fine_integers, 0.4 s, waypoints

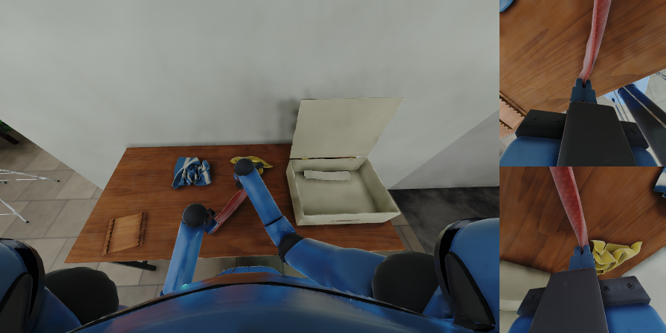R 521 1 147, 21 -1 -98, 65 75 13, 4. L 345 158 147, 21 0 -98, -65 -74 -14, 4. Base. Camera 104 -3 873, 60 -3 -80, -4 -100 0
52075,63,14687,10518,27495,1020,439,34490,15848,14678,-28478,10892,-3019,427,0,0,0

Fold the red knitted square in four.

54800,4358,14746,6654,28625,687,0,33735,14935,14722,-30004,7091,-3192,0,0,-14,-2
